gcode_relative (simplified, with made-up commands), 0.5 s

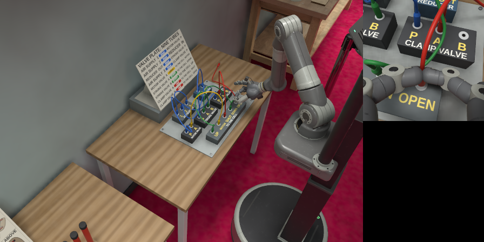R 534 -180 935, 74 19 -65, 25 -97 0, 0, tips 0 -13 159, 30 94 176, 0 7 162, -30 95 176. Base. Camera -70 1207 2344, 39 -55 -74, -81 -59 0

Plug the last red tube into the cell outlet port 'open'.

G91 G1 X-5.2 Y-1.3 Z-1.5 A0.0 B0.0 C0.0 S0.4
